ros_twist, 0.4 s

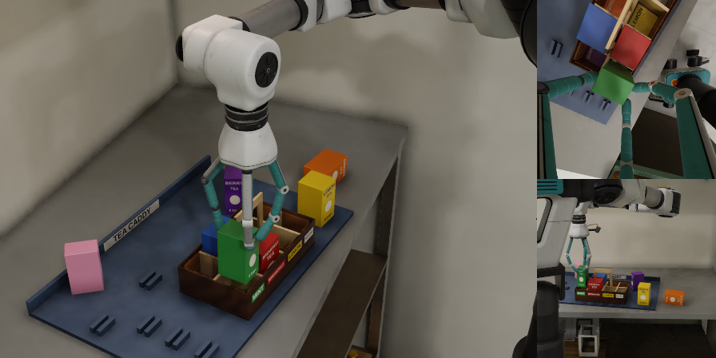R 395 -254 155, -1 0 -100, -81 59 0, 44, tips 0 -54 200, 14 8 200, -14 8 199. Base. Camera 445 659 869, -7 -83 -55, -100 9 0

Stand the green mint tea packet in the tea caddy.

twist: {linear: {x: 0.000, y: 0.001, z: -0.079}, angular: {x: -0.02, y: 0.02, z: -0.01}}
gripper: {position: 0.029}
thumb: {thumb_x: 0.000, thumb_y: 0.000, thumb_z: 0.000}
index: {index_x: 0.000, index_y: 0.000, index_z: 0.000}
middle: {middle_x: 0.000, middle_y: 0.000, middle_z: 0.000}
cmd_vel: {linear: {x: 0.000, y: 0.000}, angular: {z: 0.000}}
